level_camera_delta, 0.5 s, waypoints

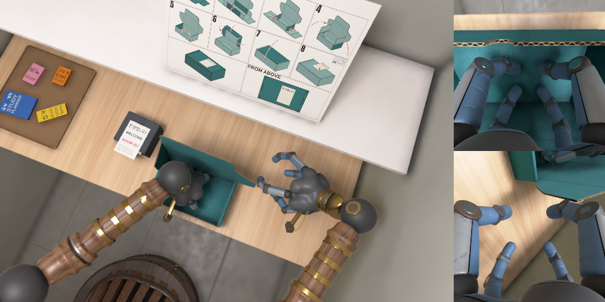R 143 989 147, -57 70 43, 3 -50 87, 86, tips 0 -53 179, 53 0 178, 0 53 179, -53 0 179. L -134 1113 130, 0 100 2, -92 1 -39, 49, tips 0 35 178, 34 0 178, 0 -34 178, -35 0 178. Base. Camera 1134, 0 97 22, 100 0 0

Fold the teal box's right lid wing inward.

R456502479504494505501t500500500i501500501m500500500r500500500 L499513499500500500480t500491497i487500495m500514495r515500495 B500500500
